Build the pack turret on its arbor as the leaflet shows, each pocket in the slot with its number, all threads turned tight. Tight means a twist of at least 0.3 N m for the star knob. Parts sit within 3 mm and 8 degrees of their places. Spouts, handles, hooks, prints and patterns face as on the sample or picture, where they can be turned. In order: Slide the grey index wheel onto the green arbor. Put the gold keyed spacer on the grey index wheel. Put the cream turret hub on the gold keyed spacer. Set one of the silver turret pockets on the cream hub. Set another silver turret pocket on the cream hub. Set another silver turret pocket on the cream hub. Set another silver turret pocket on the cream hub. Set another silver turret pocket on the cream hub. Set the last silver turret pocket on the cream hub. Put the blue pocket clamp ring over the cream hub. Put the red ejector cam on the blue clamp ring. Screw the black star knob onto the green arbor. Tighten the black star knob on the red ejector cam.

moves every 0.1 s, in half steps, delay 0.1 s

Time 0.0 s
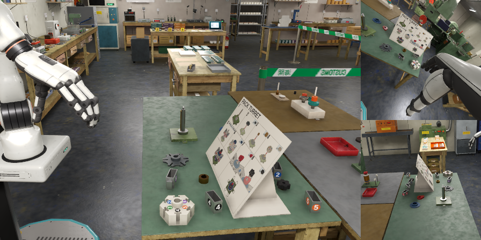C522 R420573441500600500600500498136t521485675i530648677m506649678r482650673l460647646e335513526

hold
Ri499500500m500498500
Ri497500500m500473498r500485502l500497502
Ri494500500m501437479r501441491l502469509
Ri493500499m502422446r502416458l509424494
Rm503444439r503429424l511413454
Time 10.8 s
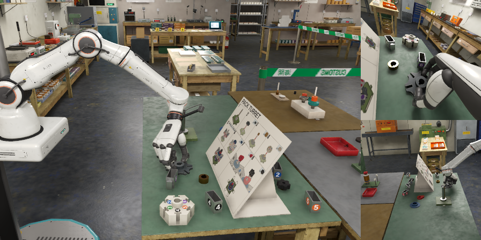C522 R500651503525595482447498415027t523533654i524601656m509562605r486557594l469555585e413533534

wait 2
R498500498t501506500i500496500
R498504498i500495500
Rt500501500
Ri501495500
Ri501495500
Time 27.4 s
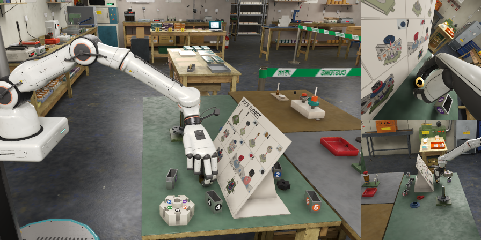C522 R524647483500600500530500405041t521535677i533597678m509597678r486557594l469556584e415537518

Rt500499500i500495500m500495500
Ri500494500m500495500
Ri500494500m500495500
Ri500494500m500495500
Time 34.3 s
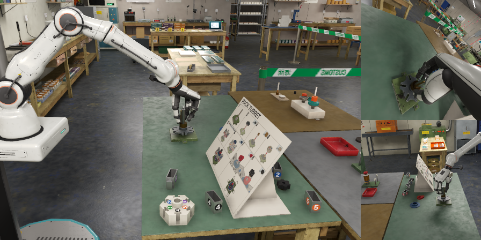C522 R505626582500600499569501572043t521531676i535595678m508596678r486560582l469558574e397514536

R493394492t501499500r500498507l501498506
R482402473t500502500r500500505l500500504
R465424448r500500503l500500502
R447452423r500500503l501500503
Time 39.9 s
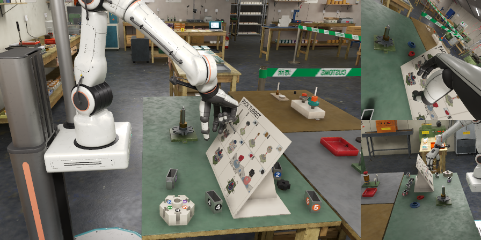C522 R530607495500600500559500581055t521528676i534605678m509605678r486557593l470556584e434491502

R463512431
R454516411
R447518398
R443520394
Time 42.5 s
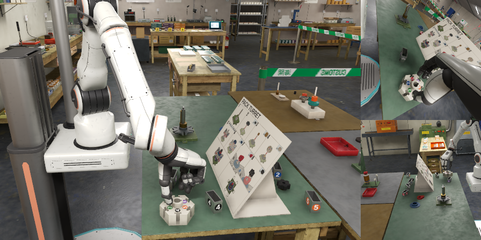C522 R499630436500600501559500581055t521528676i534605678m509605678r486557593l470556584e442500472

hold
R498506502498502500500t500505500i500495500m500495500
R496514504
R498520506i500495500m500495500
R498522504t500503500i500495500m500496500
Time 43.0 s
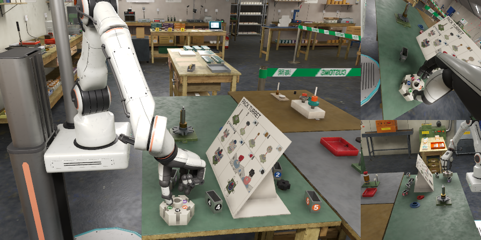C522 R499631436500600500559500581051t521530676i534603678m509602678r486557593l470556584e442500472

R500520502t500503500
R500516500t500503500m500498500
R500510500i500498500m500498500
R498508502t500508498i499495499m500495498r500501497l500500498
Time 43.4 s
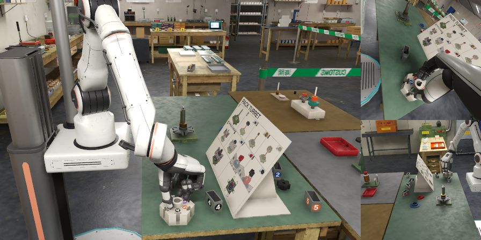C522 R499637436500600500559500581041t522535676i534597678m509597678r486557593l470556584e443501470

Rt500501500i500499500m500499500r499500500l500500501
Ri500501500m500501500l500500501
Rr500500502
Ri500503500
Rt500500501i500499500m500497500
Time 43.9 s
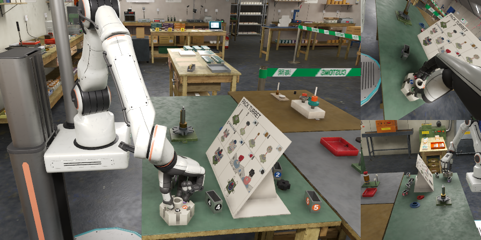C522 R499637436500600500559500580036t522538676i533595678m509596678r486557594l470556585e444502470

R500502502t500503500i500497500m500495500
R500504502
Rt500504500i500496500m500495500
Ri500496500m501500500
Rt500504500m500501500
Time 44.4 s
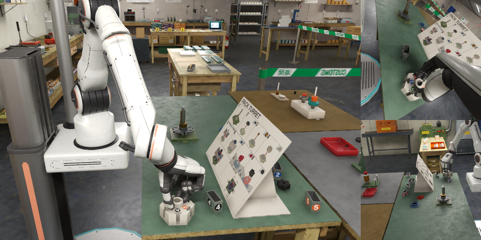C522 R499637436499600499559501580031t522539677i533592678m509591678r486557594l470556585e444502470

Rt499506500i500496500m500501500
Rt499502500i500501500m500499500
Rt500512497i499495499m500494498r500500498l501500498
Rt502523493i498490497m499489496r500500496l501500496
Rt503530490i498485495m499486494r500500496
Rr500500496l501501496
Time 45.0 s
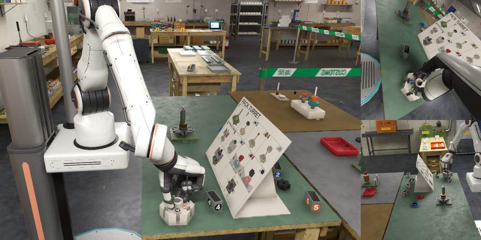C522 R499637436499600499559501580027t522541677i533590678m509591678r486557592l470556583e444502470

Rt503530491i498485496m500486495r500500496l501501496
R500502502r500500496
R500494502t503529490r499501496l500501497
R500480506502502500500r499501496l500501497
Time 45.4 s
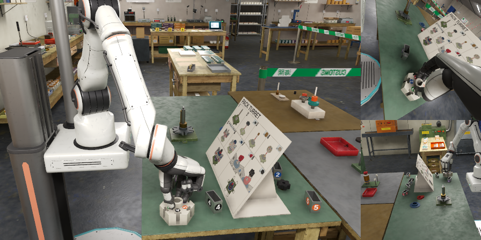C522 R499637436499600499559501580026t522542677i534589678m509590678r486557587l470557578e444502470

R508456523500510500500
R519436541500522498500i498485495r500501496l500501497
R531432568500534498500
R540444585500540500500
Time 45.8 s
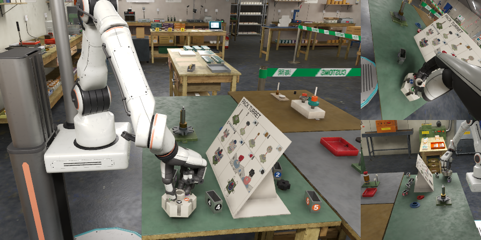C522 R501630441500600500566500575026t522543676i534589678m509591678r486558583l469558575e440497477

R544456593500546500500m499485494r500502498l500501498
R544462593500550498500
R542466591500552498500
R540470585500552498500
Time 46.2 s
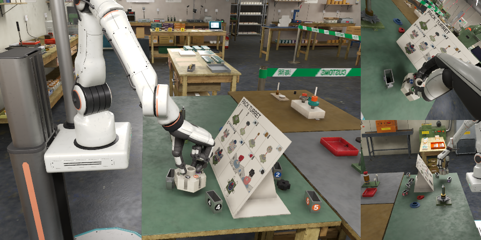C522 R510621460498600499587502549025t522543676i534589678m509591678r486560580l469559572e430490497

R537474575500548496500
R530478564500542496500
R524480554500538498500
R521482544500532498500
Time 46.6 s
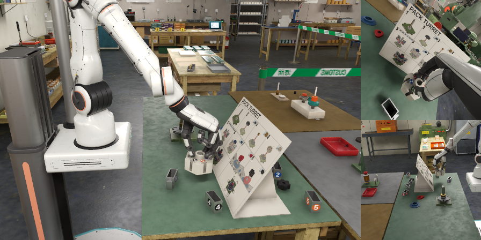C522 R518616476498600500599502514025t522543676i534589678m509591678r486560579l469560572e417489509

R517482537500526498500
R514484531500522498500
R510486527500518498500
R508490525502516498500
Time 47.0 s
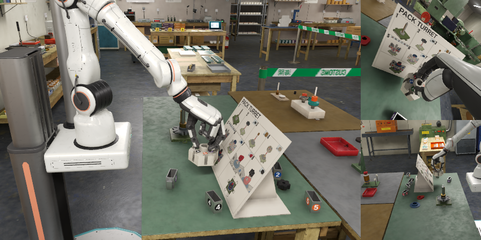C522 R522614485499600500600501492025t522543676i534589678m509591678r486560579l469560572e410490511

R508488523500516498500
R508488523500516500500
R508488523500516500500
R506490523500516500500
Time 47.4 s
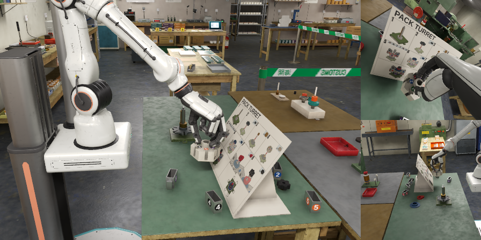C522 R524612490499600500598501480025t522543676i534589678m509591678r486560579l469560572e408490511

R506488524500518500500
R506488526500518500500
R508486533500522500500
R507486539500528500500
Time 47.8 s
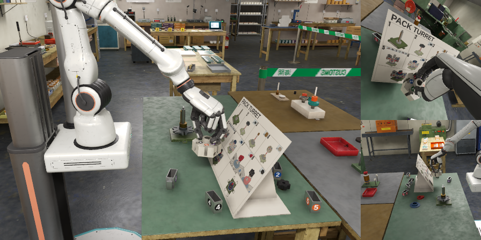C522 R526611495499600500595501468025t522543676i534589678m509591678r486560579l469560572e407490509

R507484543500532500500
R506480557500540500500
R505476573500550500500t503528491r499501500
R500474582502556500500
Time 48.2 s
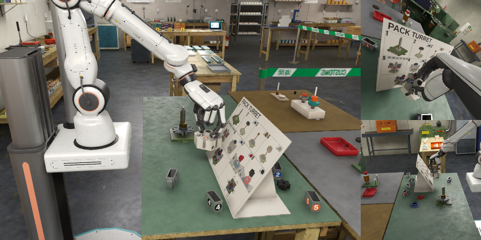C522 R527608505499600500584500445025t522543676i534589678m509591678r486560579l469560572e410490507

R494474588502560500500i497484495
R486474587502560502500
R480476585502558504500
R474478584502558504500
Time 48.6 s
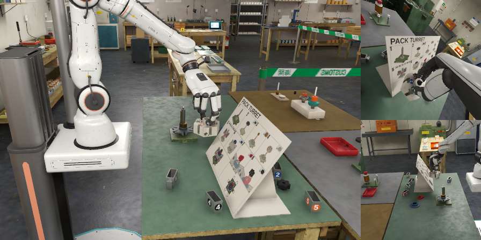C522 R527602524502600500552499414025t522543676i534589678m509590678r486561579l469560572e422489510

R470478584504556504500
R464476588504556504500
R462476588504556504500
R462476588504554504500
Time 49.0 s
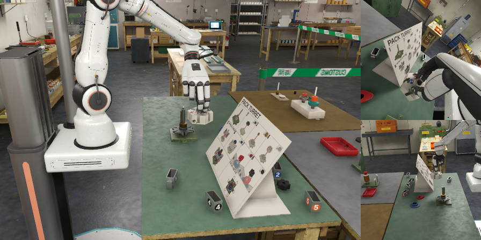C522 R522598540502600499516499401025t522543676i534589678m509590678r485561579l469560572e435491520

R462476590504552504500
R460476591504548504500
R457478597504548504500
R460486591504540504500
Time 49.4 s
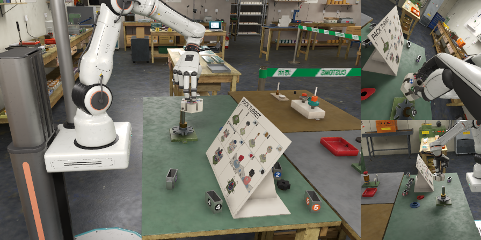C522 R514593560502600499475499403025t522543676i534589678m509590678r485561579l469560572e444496531

R464494584504534502500
R474508554504522502500
R486520525506512502500
R494520506
